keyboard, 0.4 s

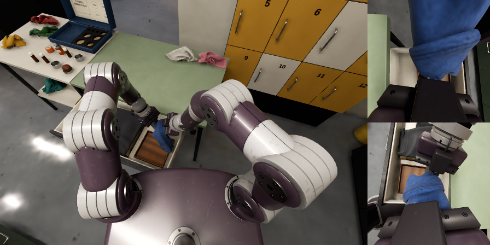R -96 703 381, -51 80 33, 13 -30 94, 13. L -123 760 396, 48 83 -29, -53 1 -85, 8. Base. Head 0 60. Camera 977, 0 87 50, 100 0 0

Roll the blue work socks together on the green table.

L> x2
